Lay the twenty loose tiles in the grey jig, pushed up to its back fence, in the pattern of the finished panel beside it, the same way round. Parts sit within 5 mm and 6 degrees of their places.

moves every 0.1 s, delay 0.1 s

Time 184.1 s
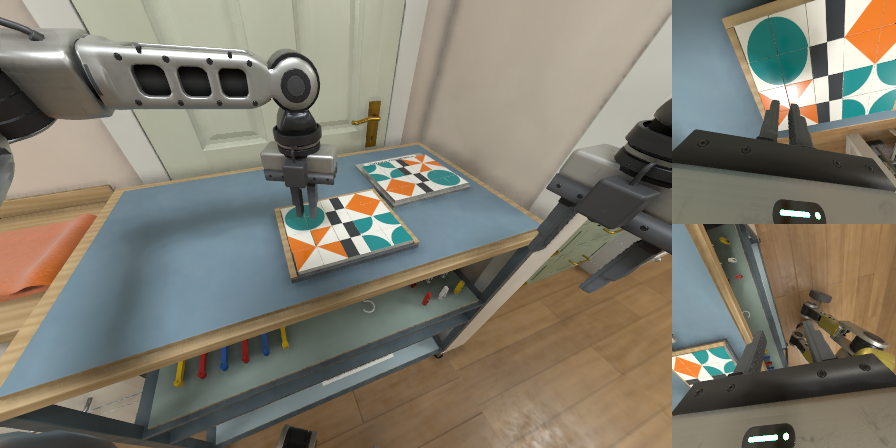C542 R570557293500600500533500406052e624525251 L487570332500600500598500480014e419511307 E510542

L501510484500535501500e497503500
L501508484500535501500e497504500
L500508484499535500500e497506500
L500508485499535500500e497505500
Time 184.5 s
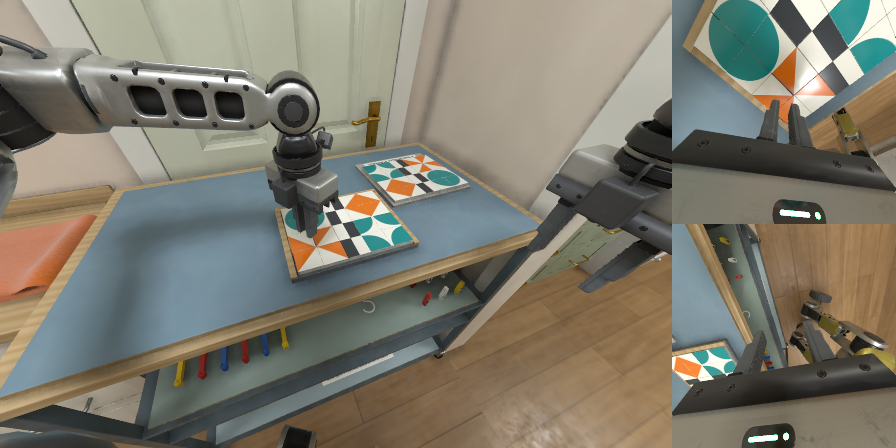C542 R570557293500600500533500406052e624525251 L488574325500600501575501433014e418513307 E510542

L501509485500533500500
L501514489500523500500
L500518495500511500500
L500515499500504500500
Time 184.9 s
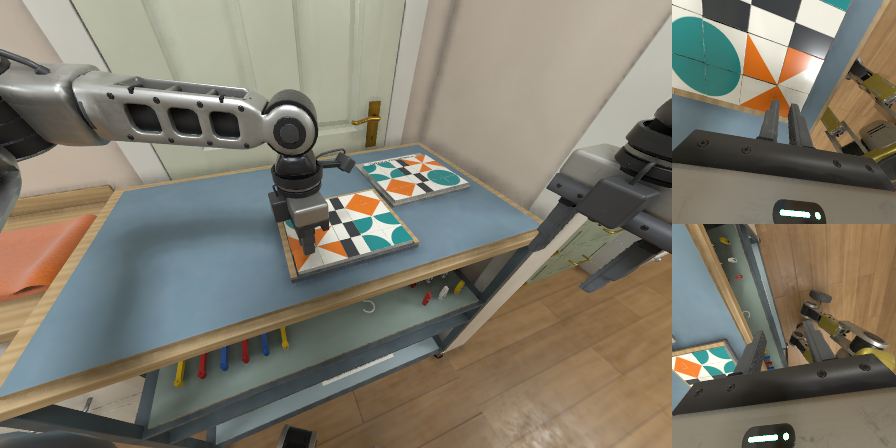C542 R570557293500600500533500406052e624525251 L488579319500600500538500407014e417516308 E510542

L500509500
L500505499
L500503500
L500503499
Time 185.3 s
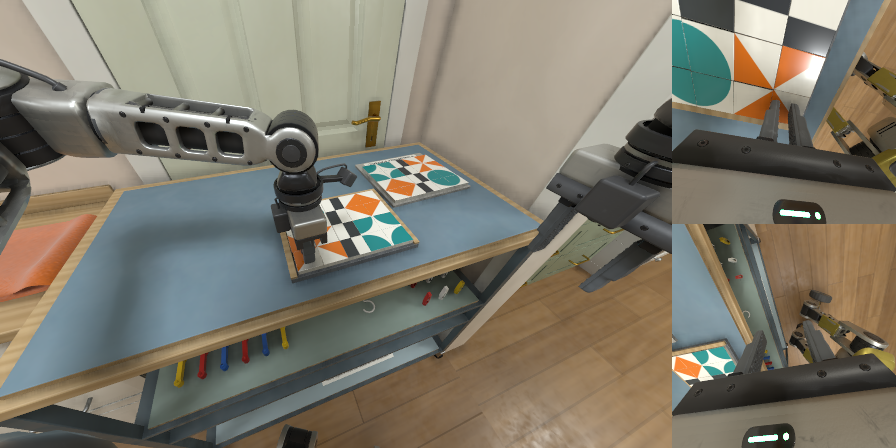C542 R570557293500600500533500406052e624525251 L488583319500600501534501406014e417518308 E510542

L500503497
L501503495
L502503494
L502503494
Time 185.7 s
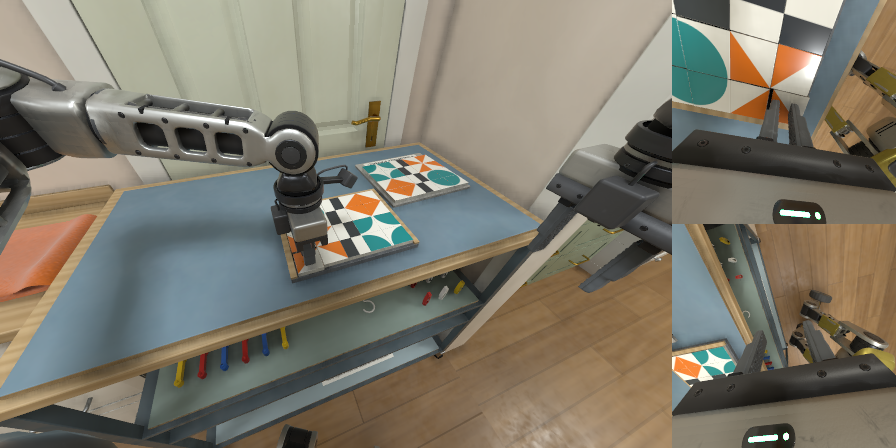C542 R570557293500600500533500406052e624525251 L488583317500600500534500406014e417518308 E510542

L501503493
L501503494
L501503496
L501503496
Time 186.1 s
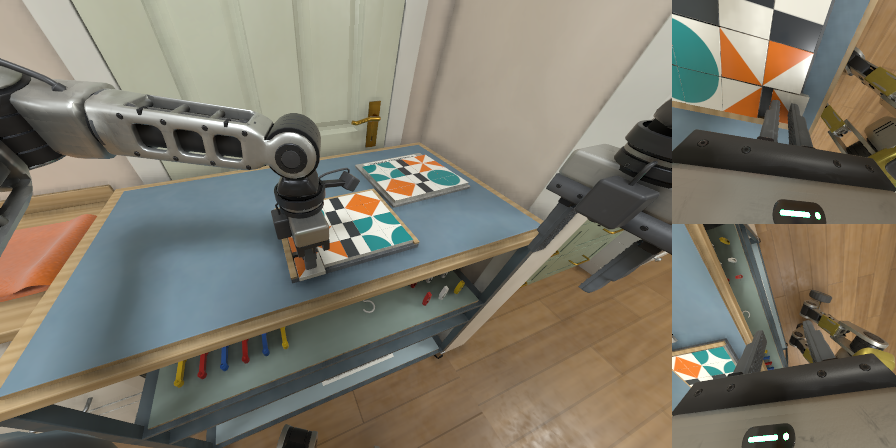C542 R570557293500600500533500406052e624525251 L489583315500600500534500406014e418518308 E510542

hold
L500500499
L500496499
L501492499
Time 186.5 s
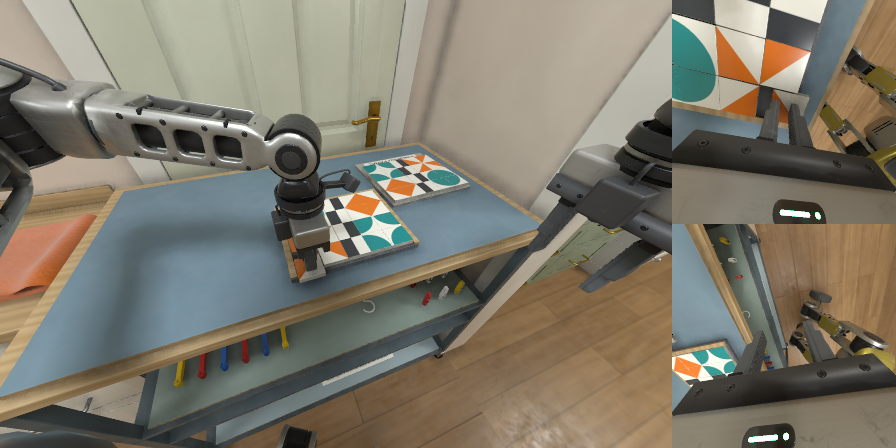C542 R570557293500600500533500406052e624525251 L489583314500600500534500406014e418518308 E510542

L501489498500500500540
L501491498500500500540
L500495499500500500540
L500498500
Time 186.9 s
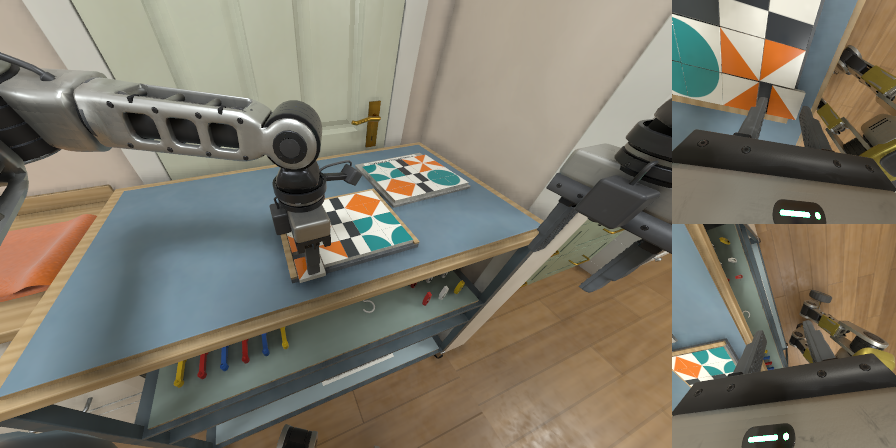C542 R570557293500600500533500406052e624525251 L489579314500600500534500406056e418516308 E510542

hold
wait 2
L500501499
L500502499500501500500
L500508499
